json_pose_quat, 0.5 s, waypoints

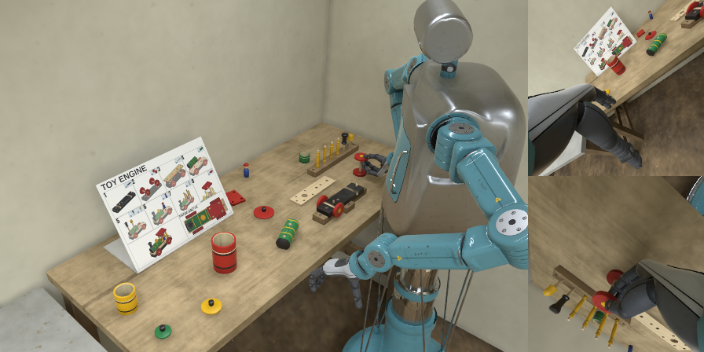R 162 -476 76, 75 -66 0, 0 0 -100, 7, tips 15 35 124, 21 57 125, 5 58 125. L 285 375 175, 1 0 -100, -89 45 -1, 96, tips 15 12 123, 21 -106 124, 4 -106 125. Base. Camera 348 1304 1092, 10 -84 -53, -99 -12 -1
{"right": {"position": [0.162, -0.476, 0.076], "rotation": [0.291, -0.289, 0.646, -0.644], "gripper": 0.007, "thumb": [0.015, 0.035, 0.124], "index": [0.021, 0.057, 0.125], "middle": [0.005, 0.058, 0.125]}, "left": {"position": [0.285, 0.375, 0.175], "rotation": [0.002, -0.523, 0.852, -0.002], "gripper": 0.096, "thumb": [0.015, 0.012, 0.123], "index": [0.021, -0.106, 0.124], "middle": [0.004, -0.106, 0.125]}, "base": [0.000, 0.000, 0.000]}

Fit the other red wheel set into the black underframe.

{"right": {"position": [0.168, -0.486, 0.101], "rotation": [0.273, -0.311, 0.685, -0.600], "gripper": 0.000, "thumb": [0.017, 0.050, 0.119], "index": [0.020, 0.048, 0.121], "middle": [0.005, 0.052, 0.123]}}
